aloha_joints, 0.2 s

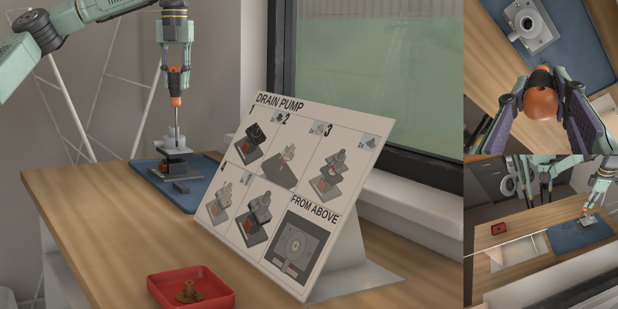R joints -44 120 75 79 61 108 -88, 731 -28 261, -1 0 -100, 69 -73 0, 31. Torso joints 619. Base. Camera -21 -1272 403, 58 78 -22, 80 -60 0
[-0.761, 2.099, 1.306, 1.385, 1.067, 1.893, -1.538, 0.25, 0.619, 0.000, 0.000, 0.000]

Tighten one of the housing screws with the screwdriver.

[-0.780, 2.118, 1.348, 1.321, 1.072, 1.890, -1.652, 0.00, 0.619, 0.000, 0.000, 0.000]
